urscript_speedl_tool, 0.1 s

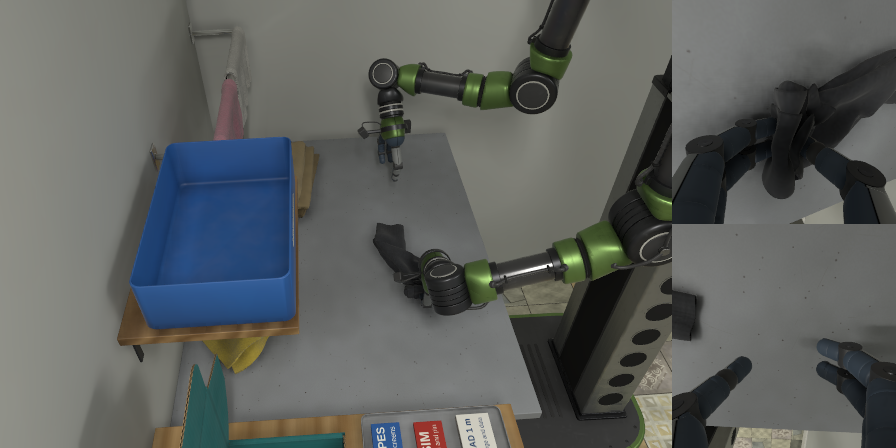R 114 909 1182, 0 100 0, -21 0 98, 60, tips 0 -39 145, 12 38 147, -12 37 146. L 173 976 821, -2 92 38, -4 -38 92, 9, tips 0 14 144, 12 -13 145, -12 -13 146. Base. Camera 1001, -2 68 73, 100 3 0

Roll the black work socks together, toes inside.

speedl(in_tool([0.000, 0.000, 0.000, 0.00, 0.00, 0.00]), a=5) # right
rq_move(134) # right
set_thumb([0.000, 0.000, 0.000]) # right
set_index([0.000, 0.000, 0.000]) # right
set_middle([0.000, 0.000, 0.000]) # right
speedl(in_tool([-0.002, 0.007, -0.002, 0.44, 0.06, -0.07]), a=5) # left
rq_move(254) # left
set_thumb([0.000, 0.000, 0.000]) # left
set_index([0.000, 0.000, 0.000]) # left
set_middle([0.000, 0.000, 0.000]) # left
set_base([0.000, 0.000, 0.00])
